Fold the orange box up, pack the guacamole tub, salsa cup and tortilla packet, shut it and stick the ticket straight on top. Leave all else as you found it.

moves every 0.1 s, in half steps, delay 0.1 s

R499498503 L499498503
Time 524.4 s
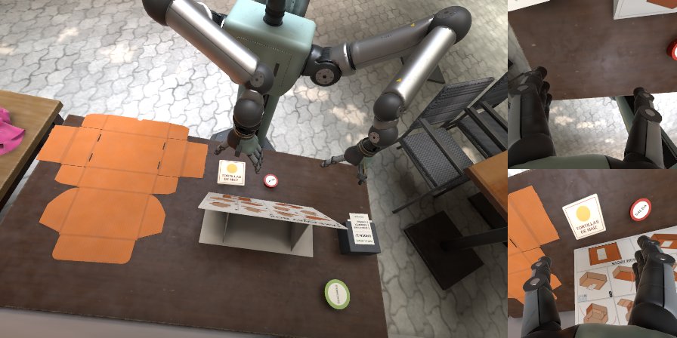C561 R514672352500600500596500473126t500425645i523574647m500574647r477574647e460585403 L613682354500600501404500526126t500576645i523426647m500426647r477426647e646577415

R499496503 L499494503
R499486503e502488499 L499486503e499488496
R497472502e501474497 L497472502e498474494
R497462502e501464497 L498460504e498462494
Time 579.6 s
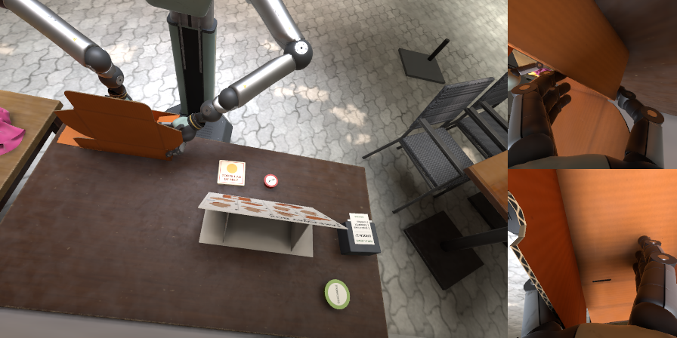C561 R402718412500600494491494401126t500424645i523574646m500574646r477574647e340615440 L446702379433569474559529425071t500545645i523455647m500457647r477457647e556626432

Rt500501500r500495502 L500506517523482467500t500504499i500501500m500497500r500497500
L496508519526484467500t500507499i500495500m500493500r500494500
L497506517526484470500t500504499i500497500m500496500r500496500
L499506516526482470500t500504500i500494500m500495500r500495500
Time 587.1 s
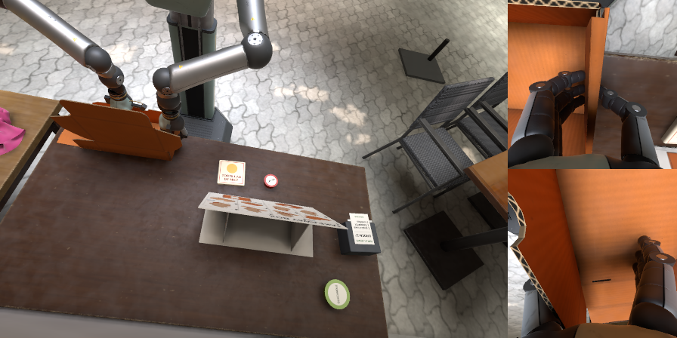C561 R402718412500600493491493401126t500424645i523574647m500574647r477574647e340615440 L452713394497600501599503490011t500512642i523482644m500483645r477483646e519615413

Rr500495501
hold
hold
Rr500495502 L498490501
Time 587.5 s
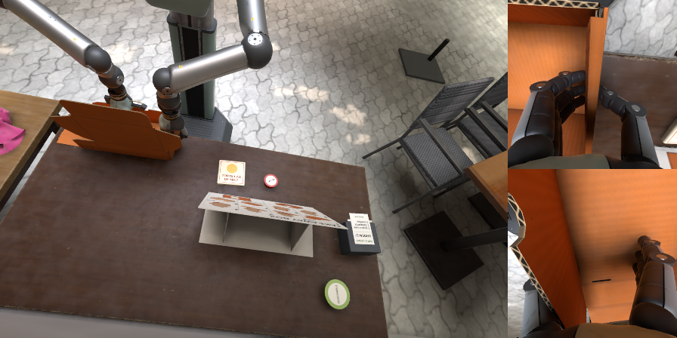C561 R402718412500600493491493401126t500424645i523574647m500574647r477574646e340615440 L452713394497600501599503490011t500512642i523482644m500483645r477484646e519615413

Rm500494502 L498486501
Lt500481491m500511497r500514496
hold
Rm500495501 Li500505499
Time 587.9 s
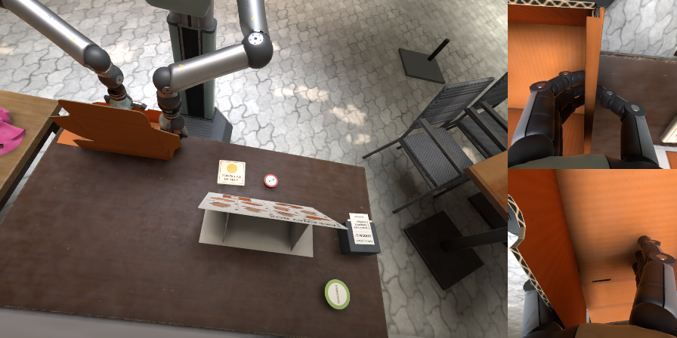C561 R402718412500600493491493401126t500424645i523574647m500574647r477574646e340615440 L452713394497600501599503490008t500510643i523483644m500484646r477485646e519614413

Lt500481490m500511496r500514495
L496492501
Rm500495502 Lt500481489i500504499r500513495
Lt500481490m500509497
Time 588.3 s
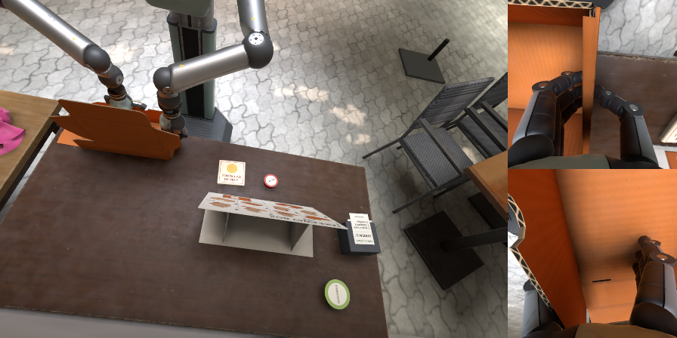C561 R402718412500600493491493401126t500424645i523574646m500574646r477574646e340615440 L453713394497600501599503490004t500509642i523485644m500487645r477488646e519614413

Rr500496503 Li500503500
L496494501m500510497
L494506502t500480489r500513495
Rr500495502 L493518500
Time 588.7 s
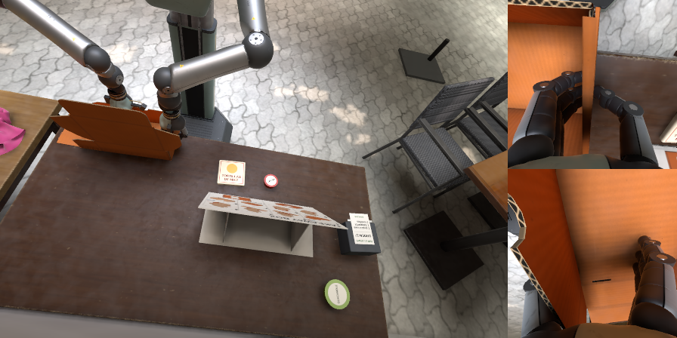C561 R402718412500600493491493401126t500424645i523574647m500574646r477575647e340615440 L453713394497600501599503490004t500508643i523486645m500487646r477488646e519615413

Rm500495503 L493518500
L494522499
L494524499t500481490i500506498m500511496r500514495
hold
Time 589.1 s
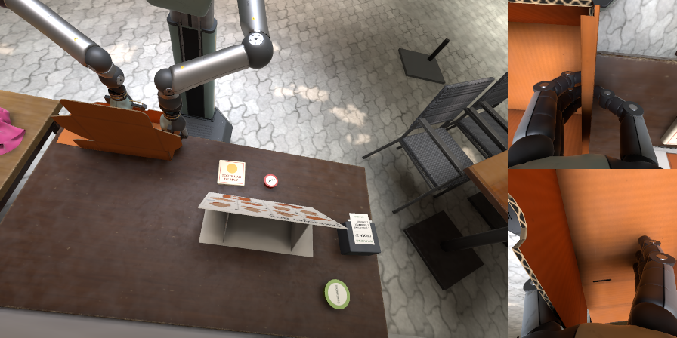C561 R402718412499600494490494401126t500424645i523574646m500575647r477575647e341615440 L453714394497600500599503490003t500508642i523486645m500487646r477488646e519615413

R498524504m500494502r500494501
hold
Rm500493502
Ri500494503r500494502
L499502498500500500500t500486493i500504498m500508497r500511496
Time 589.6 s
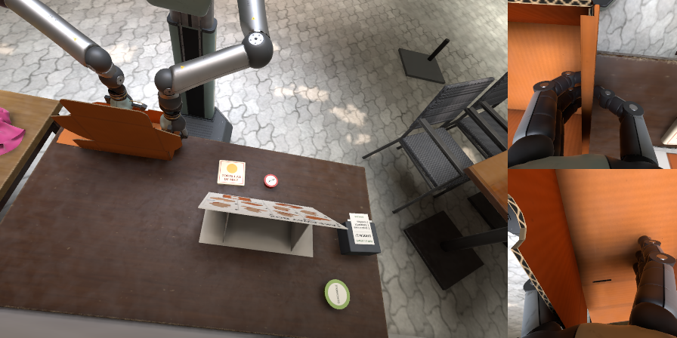C561 R402718412500600493490493401126t500424645i523574646m500574646r477574646e340615440 L453714394497600500599503490003t500508642i523486644m500487645r477488646e519615413

L497502499t500495498i500501500m500503499r500504499
L496502501t500500499i500500499m500501500r500500499
R496522508 L497492502t500501500i500499500m500499500r500499500
Ri500495502r500494503 L497478502
